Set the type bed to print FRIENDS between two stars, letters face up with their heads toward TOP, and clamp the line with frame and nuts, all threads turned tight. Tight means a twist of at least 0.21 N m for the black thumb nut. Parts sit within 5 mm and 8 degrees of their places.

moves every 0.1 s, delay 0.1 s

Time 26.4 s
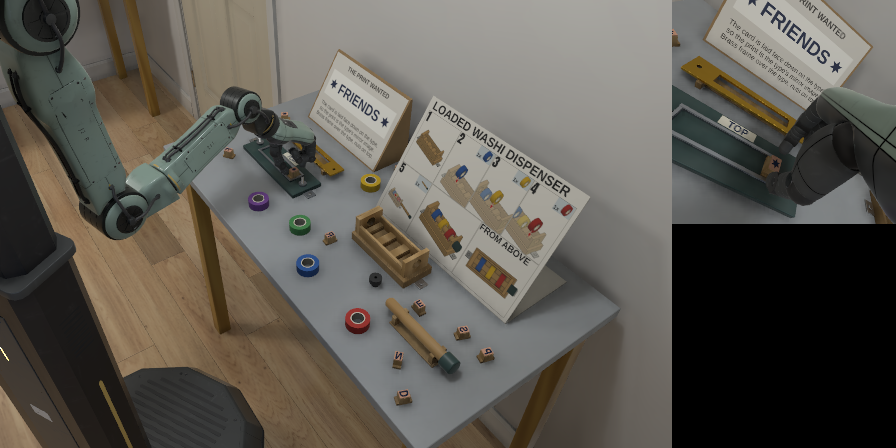C544 R475734551502600503583497556015t519532649i520581650m508552589r487548579e397696465

R482487510499475500500
R481493511499472501500
R480496511500470501500
R478497512500469501500
R477498512500468501500
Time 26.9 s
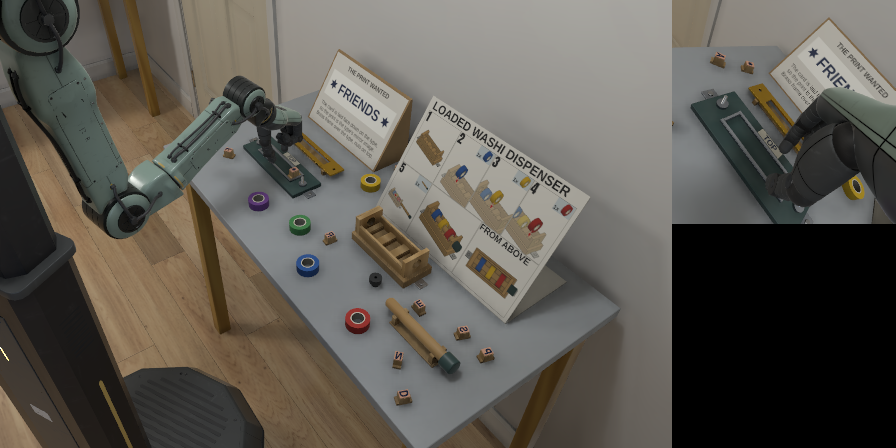C544 R464729557501600502543498590017t519530649i520582650m508552590r487548580e399696466

R477500513500467501500
R475501514500465501500
R474500515500463501500
R473500515499462501500
R472500515499461500500
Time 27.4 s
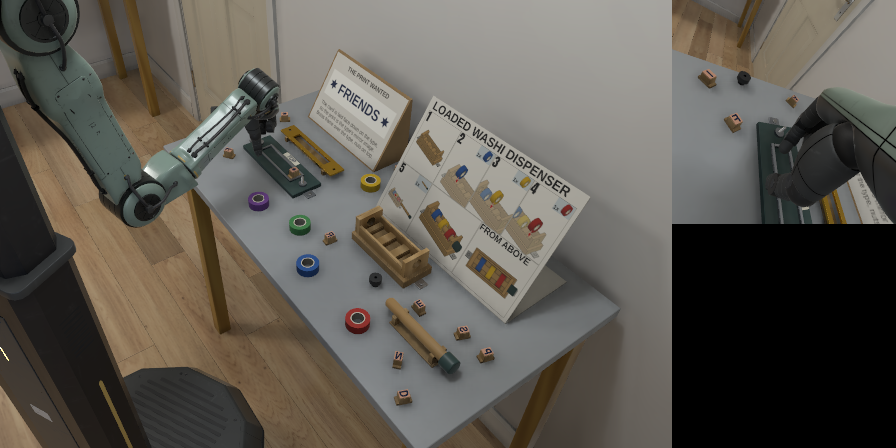C544 R451729565500600501477499597018t519530649i520582650m508552590r487548580e407694475

R472501515500460500500
R472502516500460501500
R473504515499462501500
R475507514499465501500
R480511511499472501500
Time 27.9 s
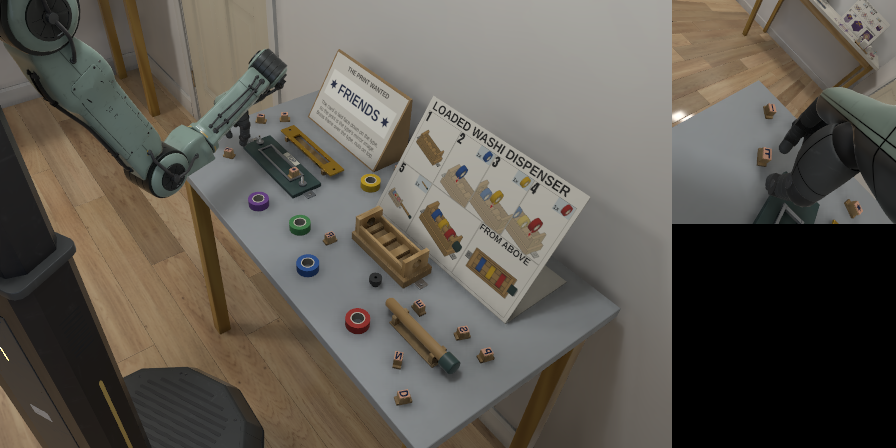C544 R436731573501600500418501557018t519530649i520582650m508552590r487548580e415688491

R487513507500482501500
R493511503500491501500
R497505501500496500500
hold
hold
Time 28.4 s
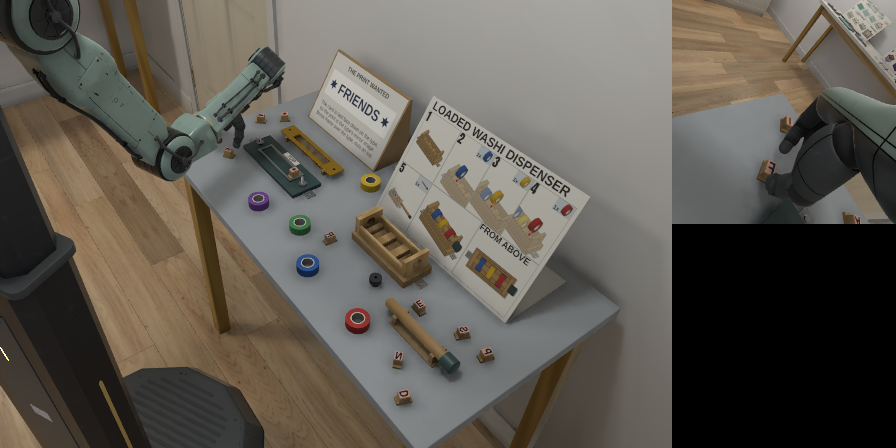C544 R432735575500600500408500540018t519530649i520582650m508552590r487548580e416686496

hold
R500505500
R500510501
R500513501
R500513501t501502500i500498500
R500511501t501504499i500496499m500500499r500500499
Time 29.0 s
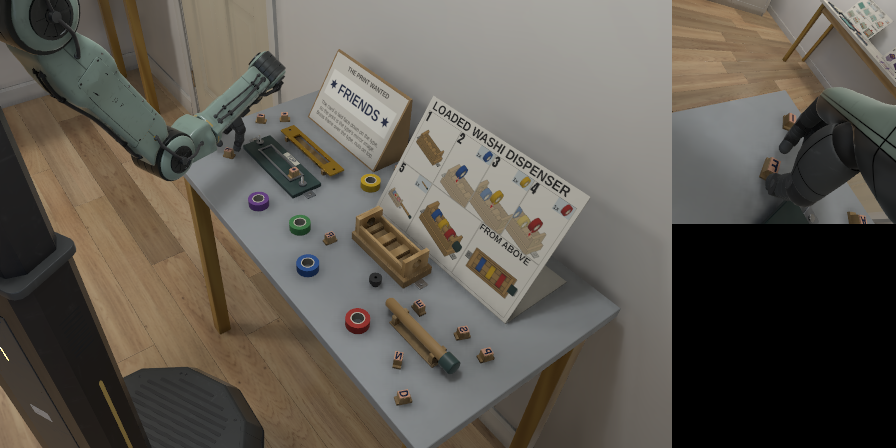C544 R432741576500600500409500541017t519531649i520581650m508552590r487548580e416686496

R500508500t500502500i500499500m500501500r500501500
Rt500502500i500498500m500500499r500500499
Rt500505499i500495499m500500498r500500498
Rt500500501i500499500m500500501r500500501
R500500500t500502500i500498500m500500501r500500501
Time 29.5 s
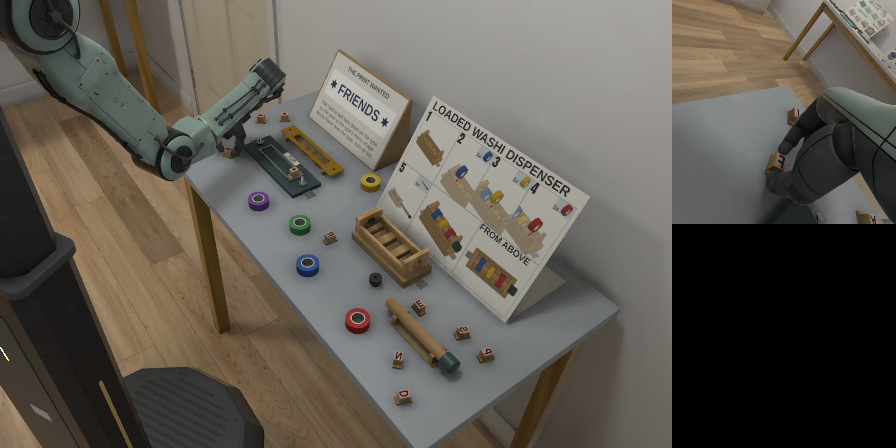C544 R432743576500600500409500541010t520536648i521577649m508552588r487548578e416686496

Rt500503501i500498501
Rt500505500i500496500
Rt500505500i501495500
R500500500t500501500i501497500
Rt500504499i501496499
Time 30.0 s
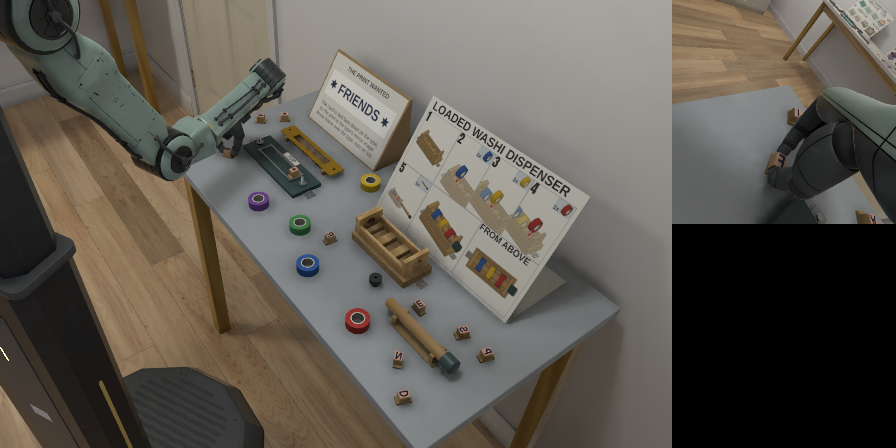C544 R432743576500600500409500541006t520538649i521575651m508552589r487549580e416686496

Rt501508498i501493498m500500497r500500497
Rt501511497i501490497m500500496r500500496
hold
Rt500511497i501489497m500500496r500500497
Rt501511497m500500496r500500497
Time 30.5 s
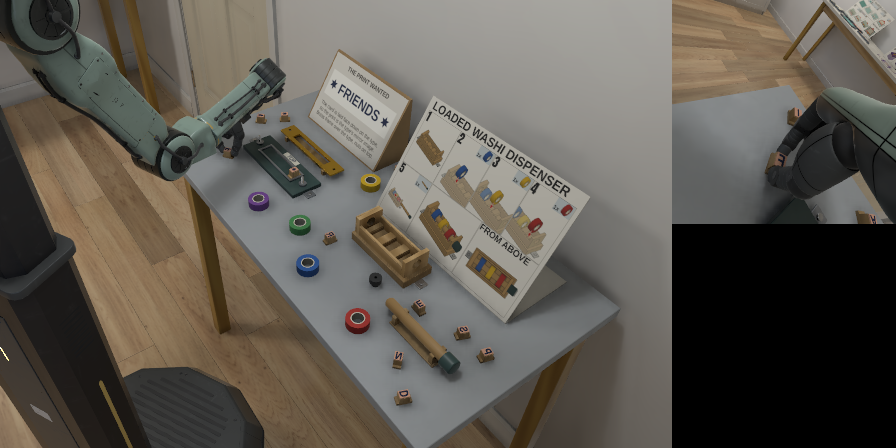C544 R432743576500600500409500541004t520539649i521574650m508553585r487549575e416686496

Rm500500496r500500497
R500498500500501501500m500500496r500501497
R501488500500502501500m500500496r500501497
R503477498500505500500
R510473494500515500500m500501497r500501497
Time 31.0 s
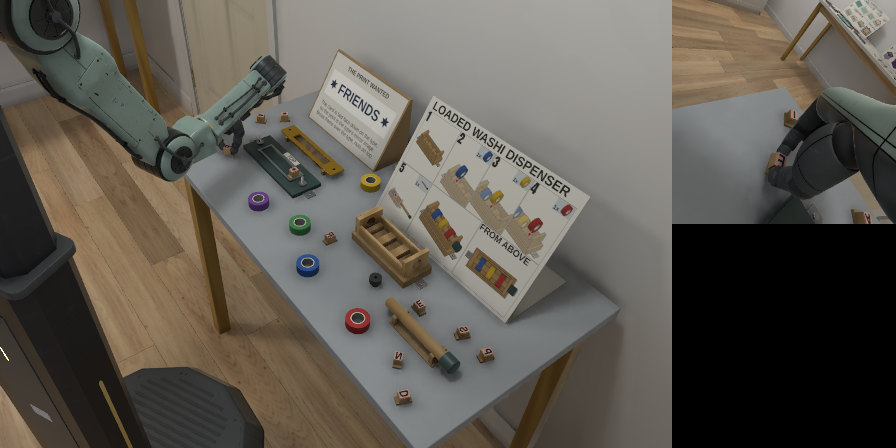C544 R433738576500600500410500544005t520539649i521573650m508553579r487550571e416686495

R518475490500527500500
R523483488500534500500
R525491488500537501500m500500499r500501499
R525496488500538501500
R525499487500538500500
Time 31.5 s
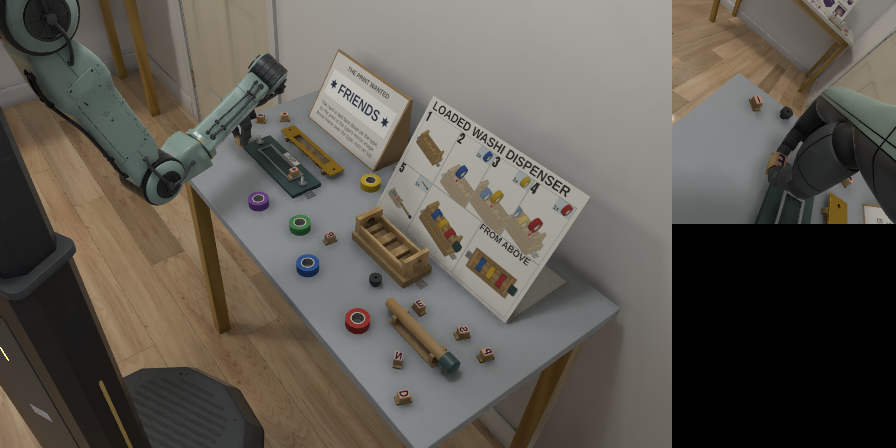C544 R445729570499600500453499588005t520539649i521573650m508554576r487551568e410692481

R525501487500538500500
R524501487500538500500
R523501488500536499500
R523501489500534499500
R522501490500533499500
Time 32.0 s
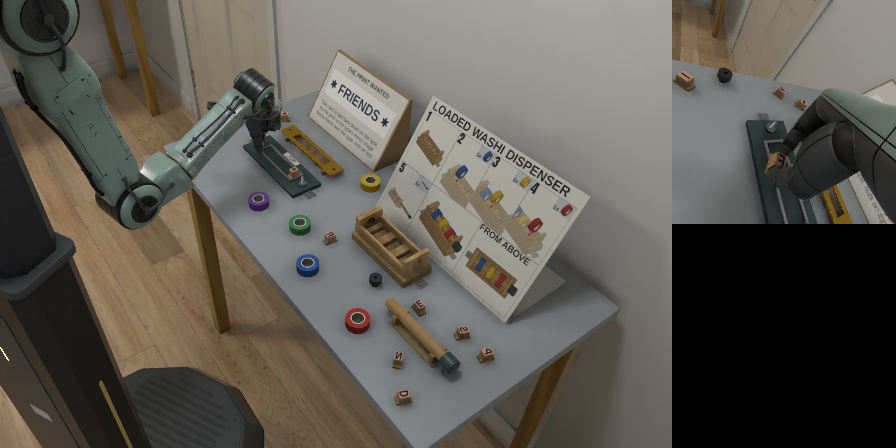C544 R458729563498600501521499598005t520539649i521573650m508554576r487551568e402695470

R520501490500531499500
R519501490499530499500
R519502490499529499500
R519504491500529499500
R517506492500527499500
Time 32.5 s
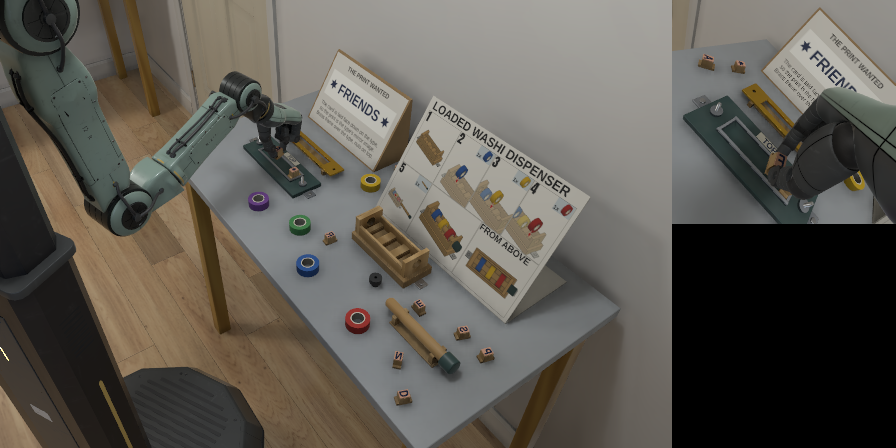C544 R469730557499600502571499571005t520539649i521573650m508554576r487551568e399695467

R514508493499522499500
R511511494499517499500
R506515497500510500500
R502517499
R501511500
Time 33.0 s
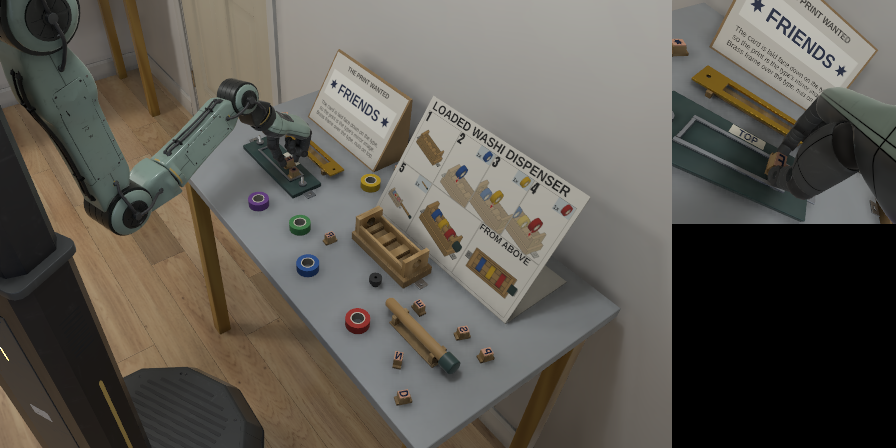C544 R473737555499600502587500550005t520539649i521573650m508554576r487551568e398695468

hold
R500500500
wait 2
R501500499499500499500
R501501498499500498500
R501503498
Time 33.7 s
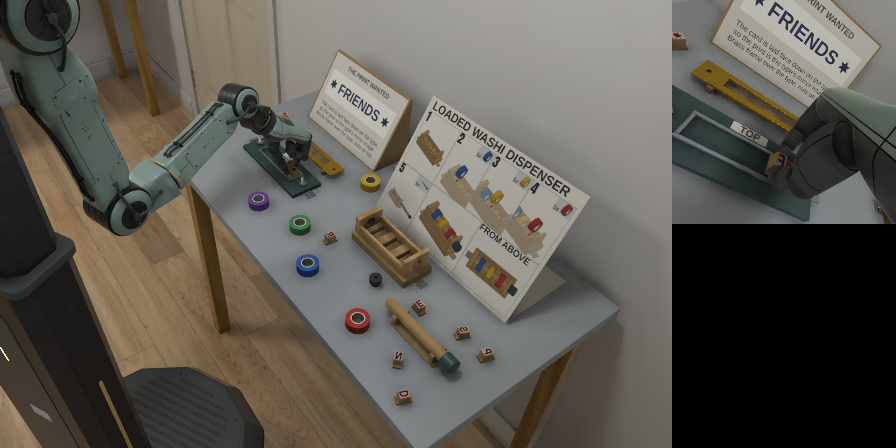C544 R474738554501600501587499550005t520539649i521573650m508554576r487551568e398696467

R500505499
R500505499
R500504500
R500503500
hold
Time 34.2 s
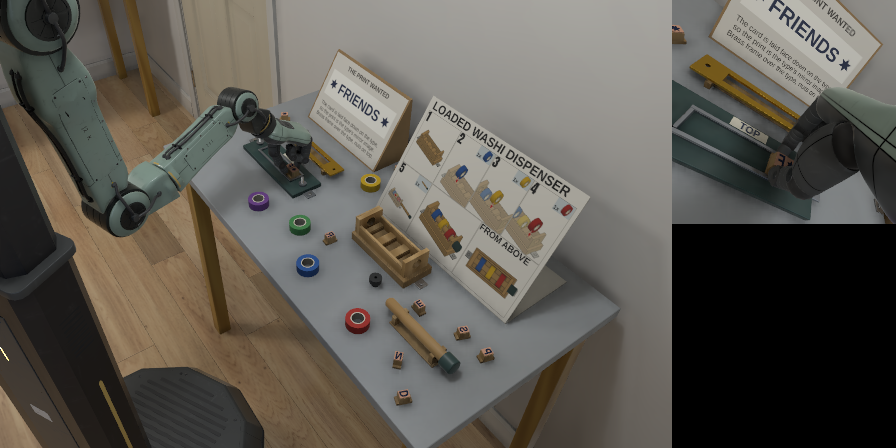C544 R474740554501600501587498550005t520540649i521574650m508554576r487551568e398696467

hold
Rt501505499i501495499
Rt500499500i500499500
Ri500501500
hold
Rt500499500i500501500
Ri500501500
Rt500495500i499505500m500500501r500500501
Rt500494500i499505499m500500502r500498505
Rt500496500m500499508r500499506
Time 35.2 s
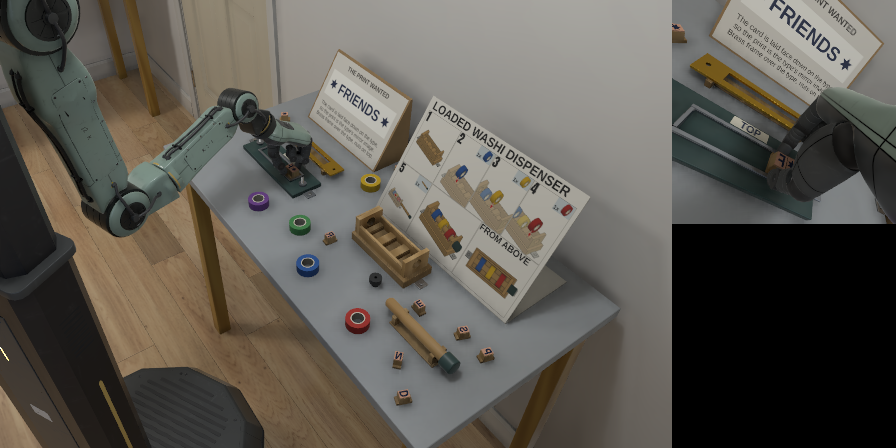C544 R474740554501600501587498550013t519534649i520579650m508554577r487551569e398696467

Ri500501500m500499506r500499507
Rm500497506r500499506
Rm500498505r500499505
R500494499r500499503
R501484499
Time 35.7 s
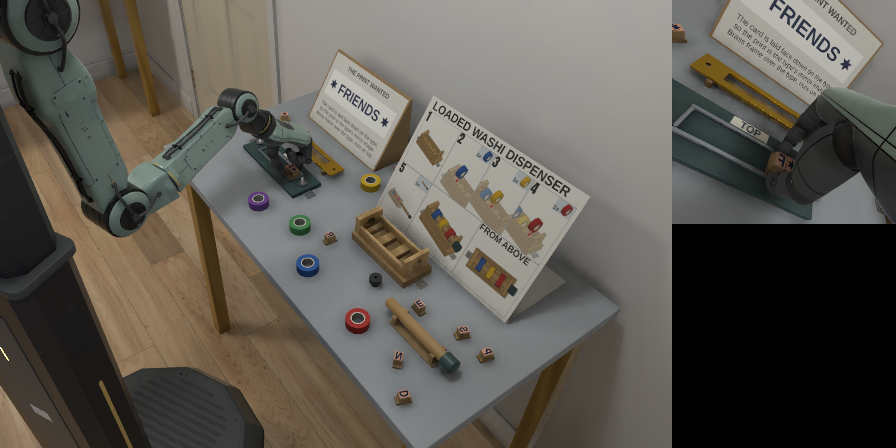C544 R474739554501600501587498550014t519532649i520581650m508550587r487549579e398696467

R504479493499500499500t500498500i500501500m499501502r500500501
R509480482496500498500
R515484468492501496500
R520490456489502494500m500501501
R524495448488502494500
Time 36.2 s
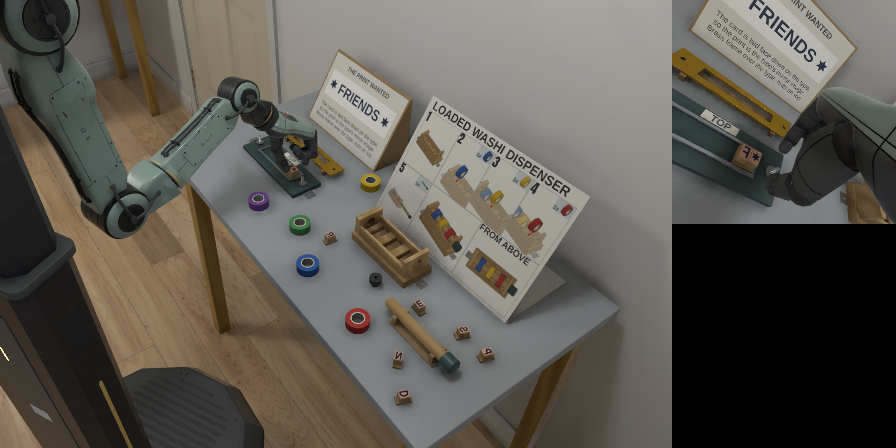C544 R480730540507599491587498549017t519530649i520582650m508551588r487549580e397696465

R526498445487502494500m500501501
R526501446487502493500
R525503446486503493500
R525505448487503493500
R523509453488502494500
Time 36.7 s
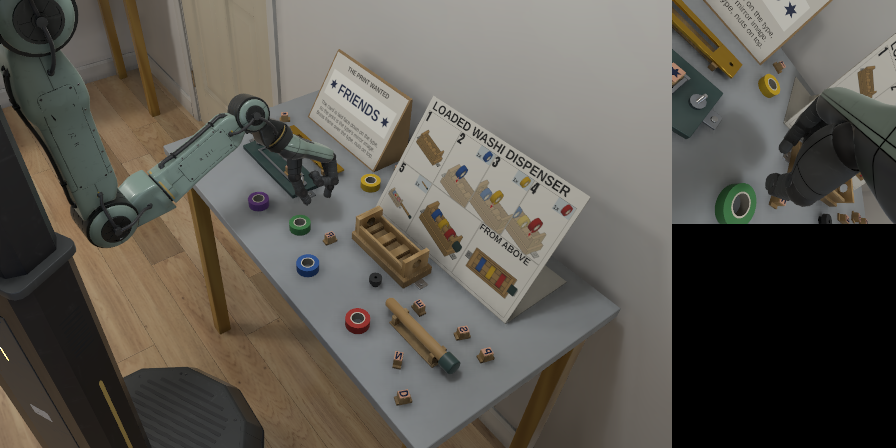C544 R494730509517593468589499545017t519530649i520582650m508552589r487549580e393696460

R517513463490501495500
R511515477494501497500
R505512489497500498500
R501506496498500499500
hold
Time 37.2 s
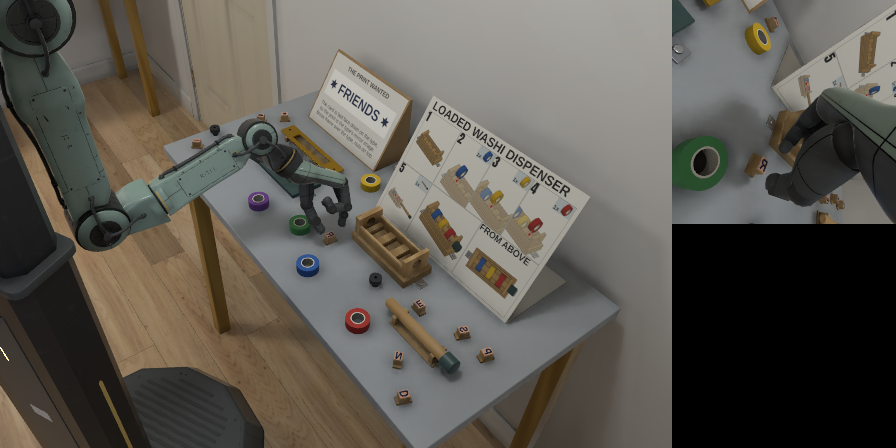C544 R499736497520589458590500544017t519530649i520582650m508552589r487549580e391696458

hold
R500505500
R500510500
R500513499500501499500
R500514500t500502500i500498500
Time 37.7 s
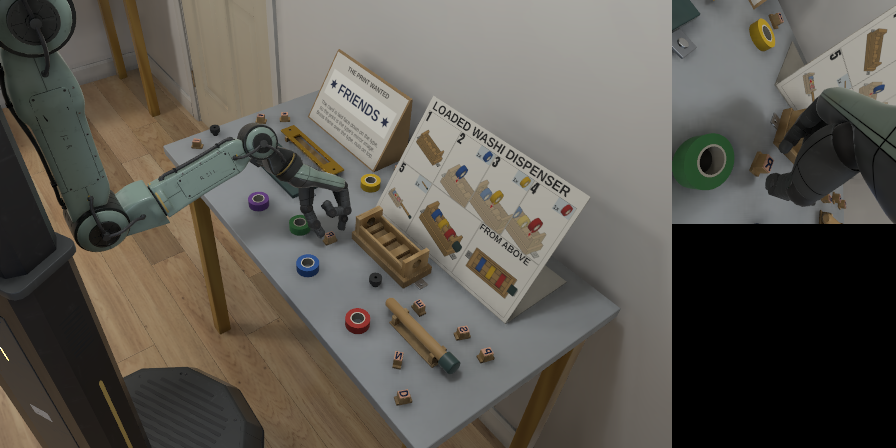C544 R500739497521588458590500543017t519530649i520582650m508552589r487549580e390696458

R499512500500500500500t500505499i500495499r500500499
R500508500t500502500i500498500r500499500
hold
Rr500500501
hold
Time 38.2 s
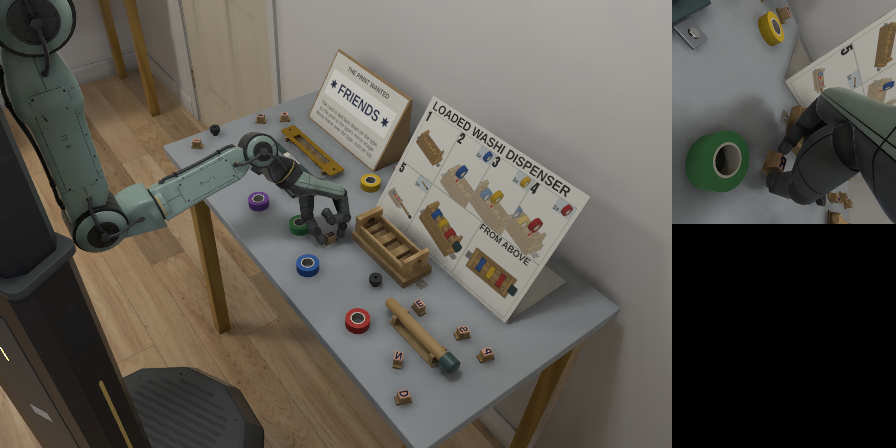C544 R499743497521588458590500543014t519533649i521580650m508552589r487548580e390696458

R500500500t500503500i500495500
Rt500506500i500494500
Ri500493500
Rt500505500i501493500
Rt500501499i500497499
Rt501505498i501495498m500500499r500500499
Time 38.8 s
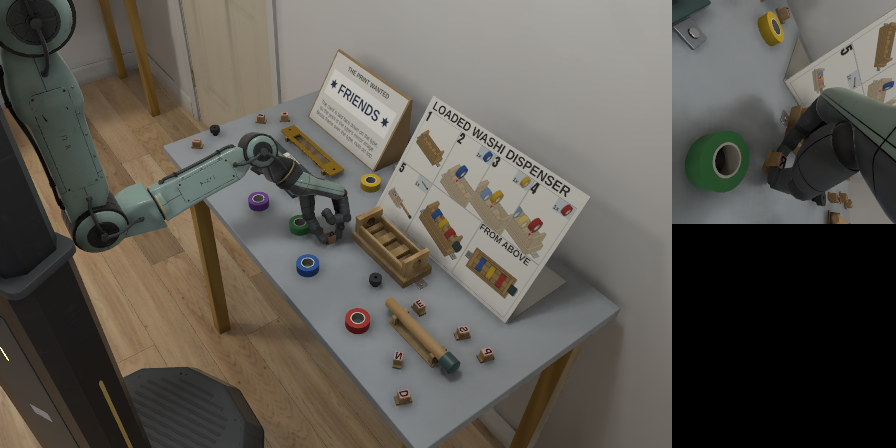C544 R499743497521588458590500543006t519537649i521573651m508552589r487548580e390696458

Rt501509497i501492497m500500496r500500496
Rt501511497i501490497
Rm500500496r500500496
Ri502490497m500500496r500500497
Rm500500496r500500497
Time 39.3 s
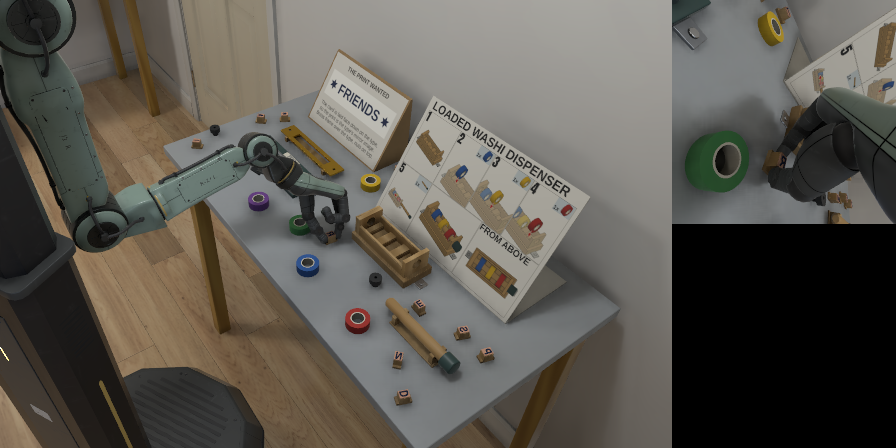C544 R499743497521588458590500543005t519538648i521572650m508552584r487548575e390696458

Rm500500496r500500497
Rm500500496r500501497
R500493500
R499481501m500500497r500501497
R496472508
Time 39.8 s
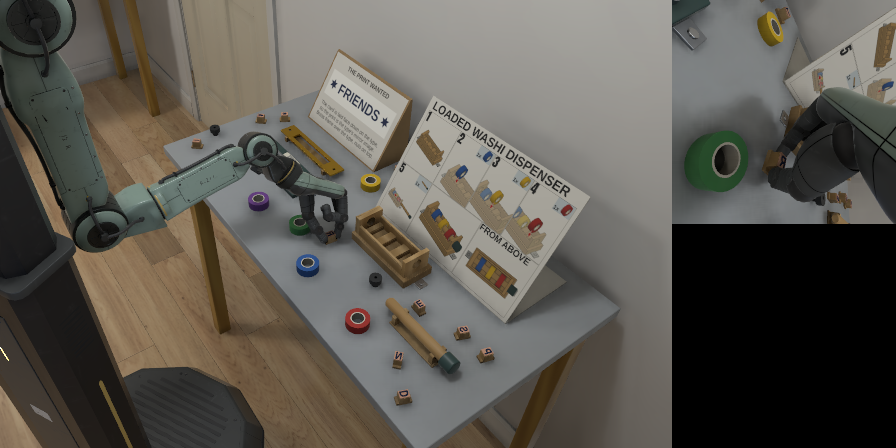C544 R499741497521588458590500543005t519538648i522572650m508553579r487549571e390696458

R491467520500499500500m500501497r500501497
R484470533
R478479545500499500500
R474488554500498499500t502510498r500501499
R472495557
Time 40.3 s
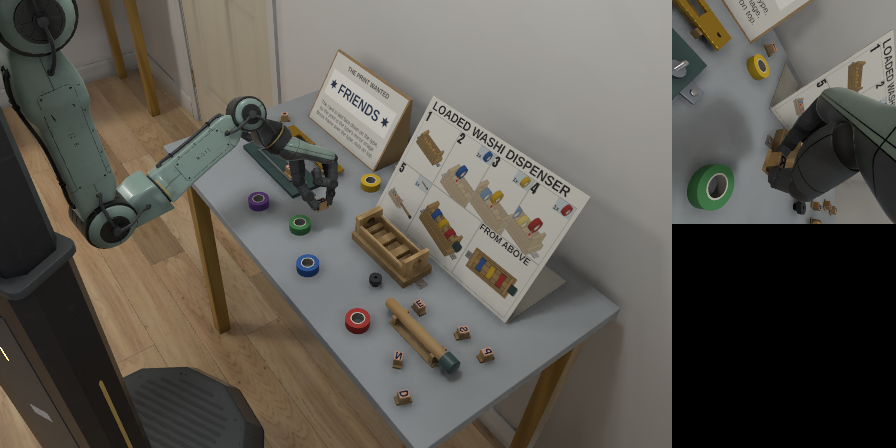C544 R492726514523588459589498545006t519538648i522572650m508554576r487551568e395696462

R471499558500498500500
R471501558500498500500
R472504557501498500500
R473507556501498500500
R477513548501498500500
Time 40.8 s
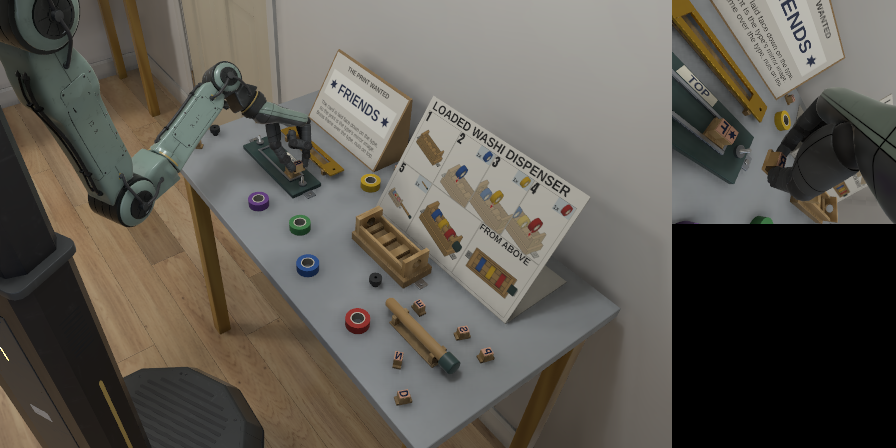C544 R477726546526588459588496548005t520538649i522572650m508554576r487551567e400694478

R483519534
R490522520501499501500
R496521508
R499516501
R500507499
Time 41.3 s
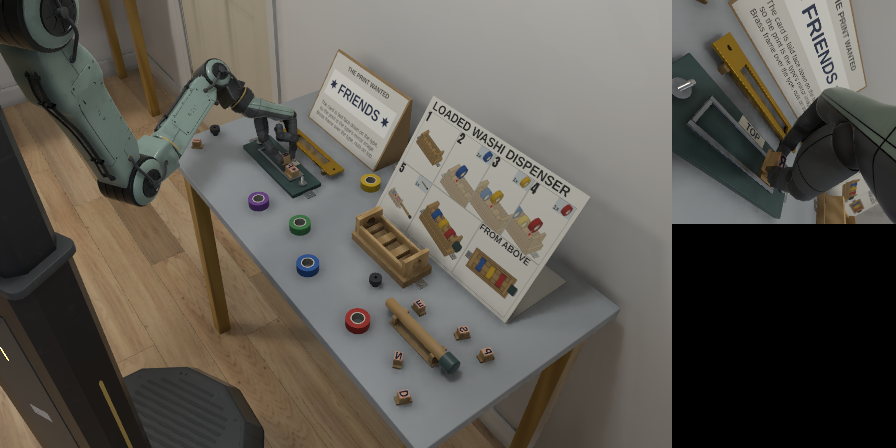C544 R471737559527588460587497550005t520538649i522572650m508554576r487551567e401693483

hold
hold
hold
R502500499
R503501498499499501500
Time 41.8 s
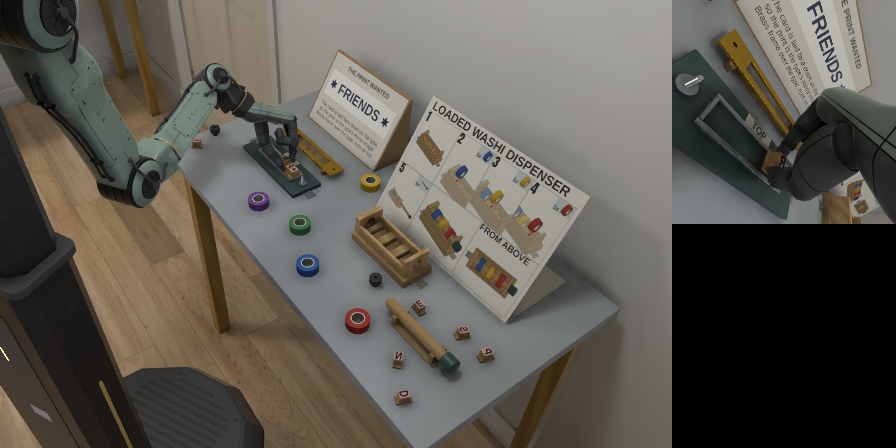C544 R471738559526588460587496550005t520538649i522572650m508554576r487551567e401693483

R502501498
R501501499
R501503499
R500505499
R500505499
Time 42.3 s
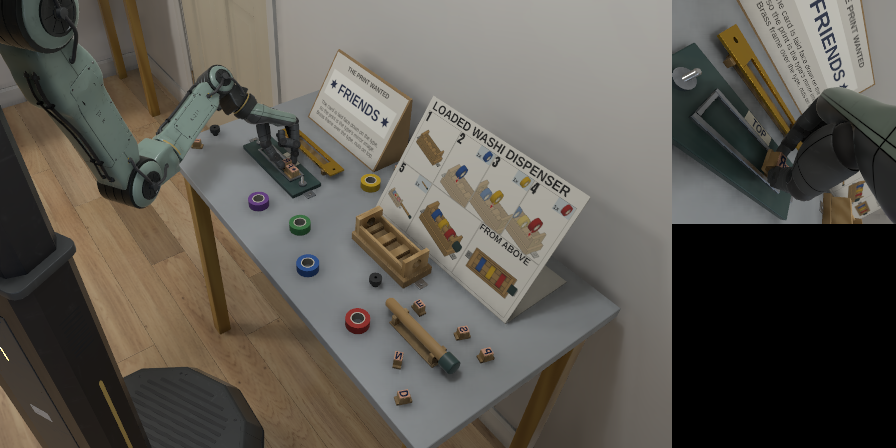C544 R472739558526588460586498550005t520538649i522572650m508554576r487551567e401693483

R500504500
R500503500
R500501500
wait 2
Rt501505499i501495499
Rt500501500i500501500
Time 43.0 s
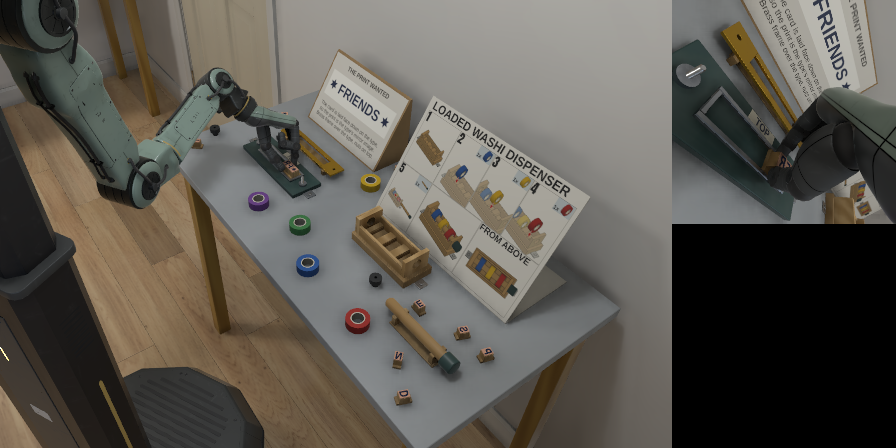C544 R472740558526588460586497551006t520538649i522572650m508554576r487551567e401693482

Rt500499500
Ri500501500
Rt500499500i500501500
Ri500502500
Rt500495500i499506500m500500501r500500501
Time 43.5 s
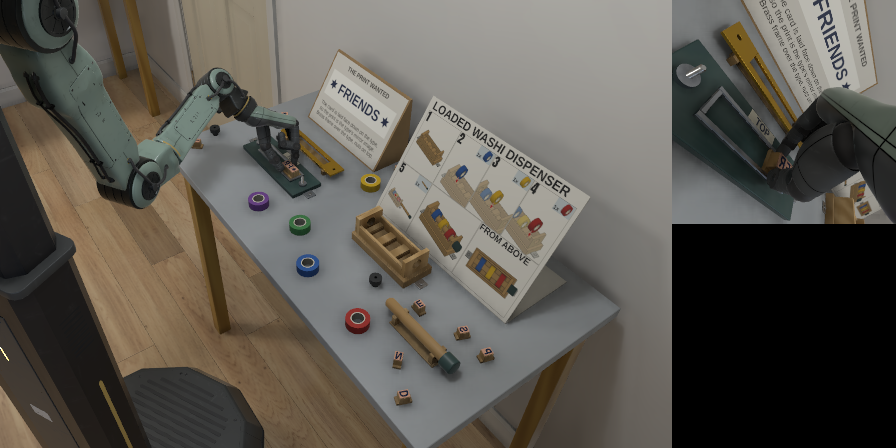C544 R472740558526588460586497551009t520536649i522574650m508554576r487551567e401693482

Rt500494500i499508500m500500502r500498506
Rt500496500i499507500m500499509r500497508
Rt500499500i499502500m500499506r500497508
R500493500t500501500m500500505r500499506
R499483500m500500503r500500504
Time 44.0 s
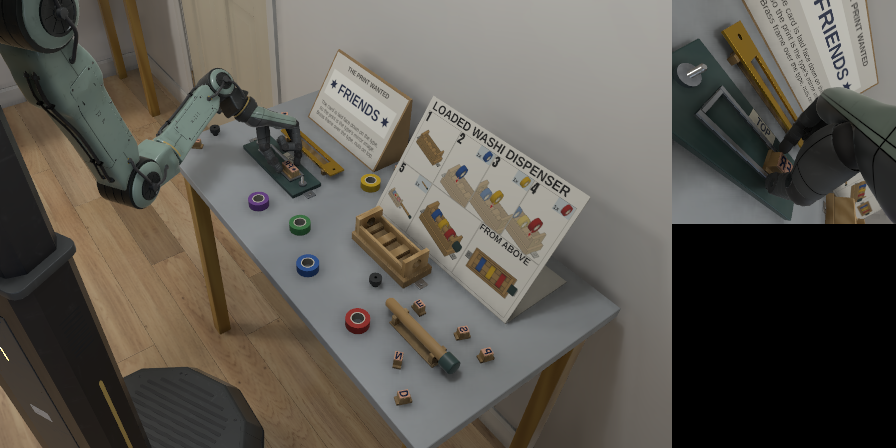C544 R472740558526588460586498551017t520531649i520582650m508552583r487548576e401693482

R491478504503503502500t500499500i500501500
R478479509506508504500i500501500m500500503
R465483514510512506500m500500503r500500501
R453488519514516507500i500499500
R448493521515518507500i500499500m500500503
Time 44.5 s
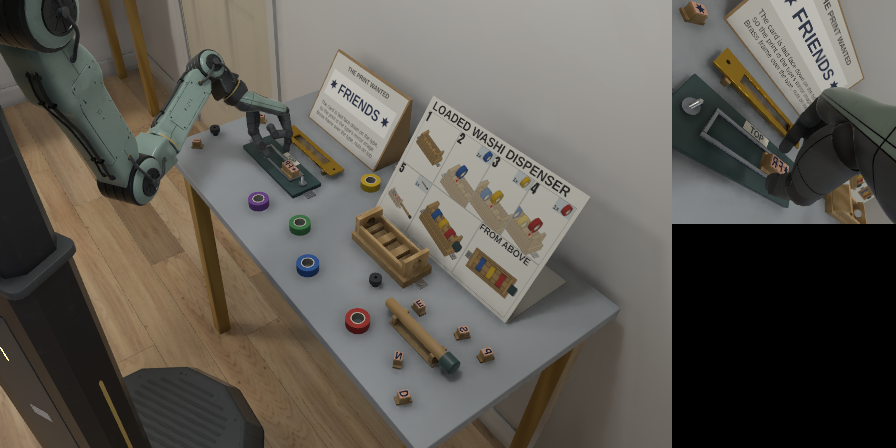C544 R460730563515594469592497538018t519530649i520583650m508552587r487548579e399692485

R448497521515518506500
R449500519515517505500
R451500518515516504500
R453501518515516503500
R454503517515515503500
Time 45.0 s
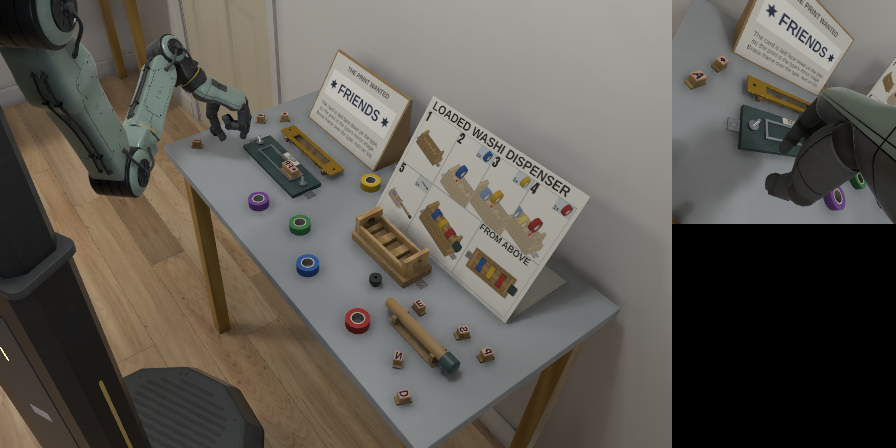C544 R431729576502600496600498506017t519530649i520582650m508552589r487548580e393691489

R457505516514514502500
R462508514512512501500
R470511511509509500500
R481513507505506500500
R490511503503503501500
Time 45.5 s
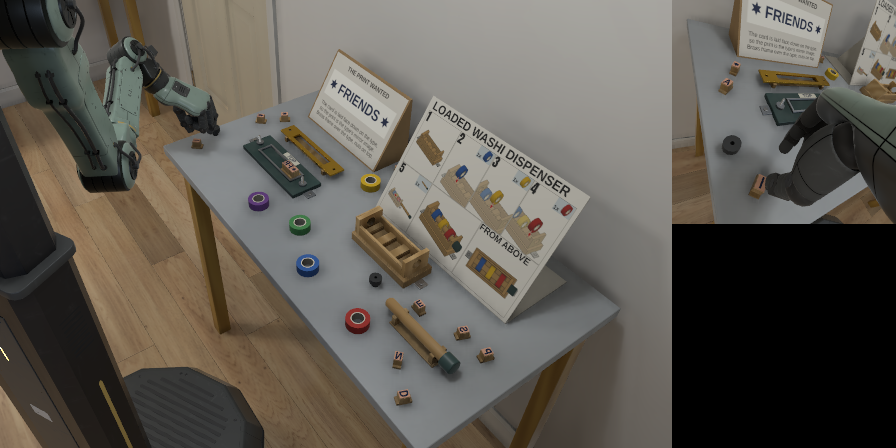C544 R411733584503598517599500483017t519530649i520582650m508552589r487548580e388691491

hold
hold
R501499500500500500500
R500500500
R500503501
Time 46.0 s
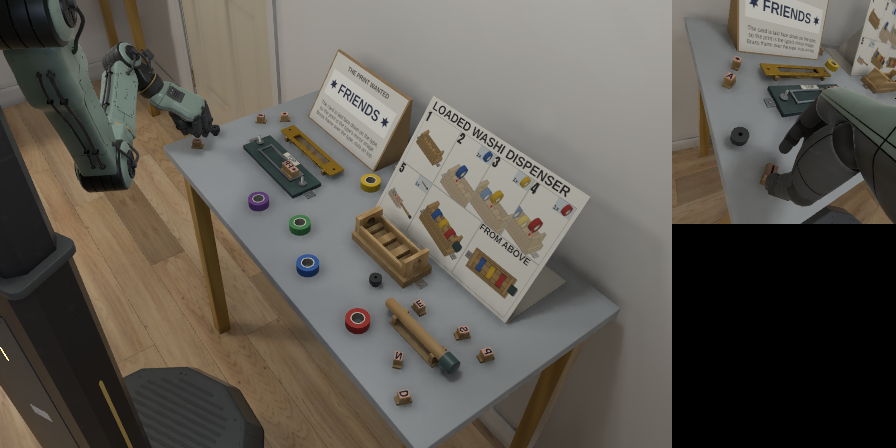C544 R410735585503598519598500481017t519530649i520582650m508552589r487548580e387691491

R499507500
R499511500500499499500
R499514500
R500514500t500502500i500498500
R500510499t500506499i500494499m500500499r500500499
